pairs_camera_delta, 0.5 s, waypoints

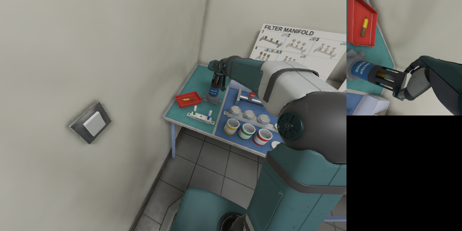R 250 -239 713, 56 -4 83, -70 -55 45, 33, tips 15 14 125, 15 80 125, 6 44 65. Base. Camera 616, 0 -63 -78

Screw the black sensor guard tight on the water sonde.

position x=+2 y=-2 z=+0 rotation rx=-11.4 ry=-4.4 rz=+17.9 grip=-15 thumb thumb_x=+2 thumb_y=+30 thumb_z=-7 index index_x=+3 index_y=-29 index_z=-7 middle middle_x=+0 middle_y=+1 middle_z=-3 | base forward=+0 left=+0 turn_left=+0.0
